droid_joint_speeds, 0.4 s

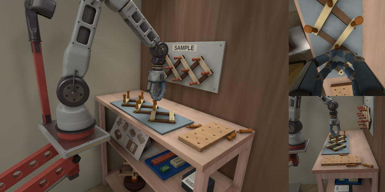R joints 20 11 124 1 45 -5, 683 -142 117, 0 1 -100, 96 -28 0, 0, tips 19 -7 146, 18 5 146, -18 6 147, -18 -6 147. Torso joints 375. Base. Camera 18 -700 371, 69 67 -28, 70 -71 2

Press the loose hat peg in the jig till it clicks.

[-0.02, 0.06, 0.05, -0.03, -0.12, 0.03, 1.00, 0.000, 0.000, 0.000, 0.000, 0.000, 0.000, 0.000, 0.000, 0.000, 0.000, 0.000, 0.000, 0.000, 0.000, 0.000, 0.000]
